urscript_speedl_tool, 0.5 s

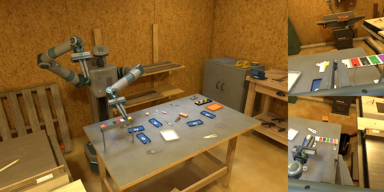R -404 416 1339, 30 82 -50, -86 0 -51, 9. L -153 693 1260, 46 40 -79, -86 0 -51, 9. Base. Camera 909, -1 39 92, 100 3 0

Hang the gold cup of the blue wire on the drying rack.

speedl(in_tool([0.000, 0.000, 0.000, 0.00, 0.00, 0.00]), a=5) # right
rq_move(243) # right
speedl(in_tool([-0.003, 0.000, -0.012, 0.00, 0.01, 0.00]), a=5) # left
rq_move(208) # left
set_base([0.000, 0.000, 0.000])
